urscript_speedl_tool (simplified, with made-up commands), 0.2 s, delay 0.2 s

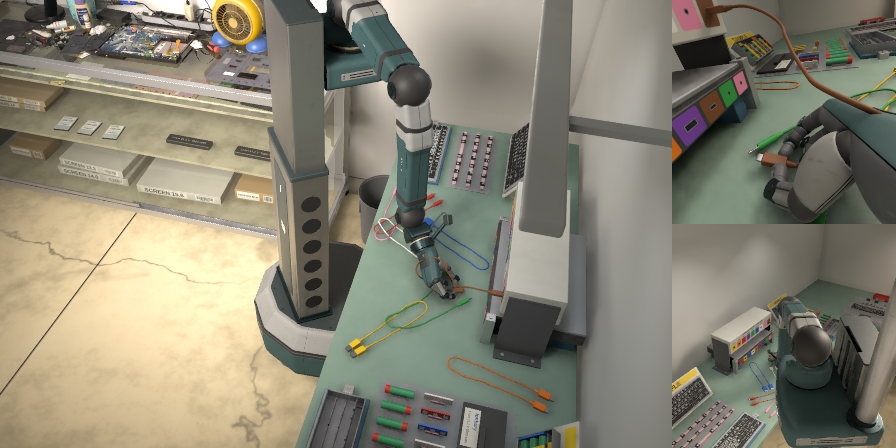R 315 1256 1056, 72 62 -30, -38 -1 -93, 2, tips 18 34 106, 19 56 109, 7 45 63. Base. Camera 1255, 0 69 72, 100 0 0

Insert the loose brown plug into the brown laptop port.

speedl(in_tool([0.002, 0.000, -0.002, -0.01, 0.02, 0.02]), a=5)
rq_move(255)
set_thumb([0.000, 0.000, 0.000])
set_index([0.000, 0.000, 0.000])
set_middle([0.000, 0.000, 0.000])
set_base([0.000, 0.000, 0.00])
